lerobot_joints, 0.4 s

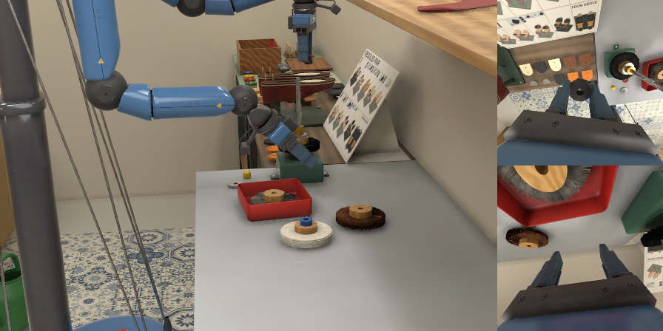R joints 8 -6 94 3 -43 -3, 551 -273 119, 70 -6 -71, 10 100 0, 70. L joints -13 49 56 0 -106 160, 679 77 308, 0 0 -100, -54 -84 0, 38. Torso joints 826. Base. Camera -57 -1913 682, 25 91 -32, 96 -28 -4
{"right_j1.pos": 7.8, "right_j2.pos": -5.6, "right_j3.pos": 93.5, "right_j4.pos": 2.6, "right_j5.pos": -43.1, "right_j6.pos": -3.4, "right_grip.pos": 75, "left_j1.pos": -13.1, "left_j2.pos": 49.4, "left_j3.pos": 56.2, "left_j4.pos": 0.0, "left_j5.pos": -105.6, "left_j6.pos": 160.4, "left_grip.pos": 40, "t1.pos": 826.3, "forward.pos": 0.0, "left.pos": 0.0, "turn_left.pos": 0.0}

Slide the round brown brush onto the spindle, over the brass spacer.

{"right_j1.pos": 18.4, "right_j2.pos": 0.7, "right_j3.pos": 81.6, "right_j4.pos": 1.8, "right_j5.pos": -37.5, "right_j6.pos": -2.4, "right_grip.pos": 75, "left_j1.pos": -13.1, "left_j2.pos": 49.4, "left_j3.pos": 56.3, "left_j4.pos": -0.1, "left_j5.pos": -105.7, "left_j6.pos": 160.4, "left_grip.pos": 30, "t1.pos": 826.3, "forward.pos": -0.1, "left.pos": 0.1, "turn_left.pos": 0.0}
